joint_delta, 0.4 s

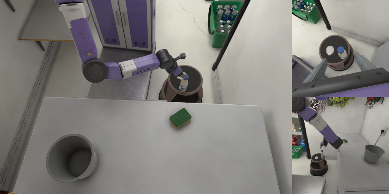R joints -15 42 -109 95 -134 51 -12, 289 490 658, -35 38 -86, 74 67 0, 83. Torso joints 433. Camera 983 429 1666, -44 -10 -89, -16 99 -4

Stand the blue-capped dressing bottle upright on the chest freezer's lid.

R503498505505500508496500 T477
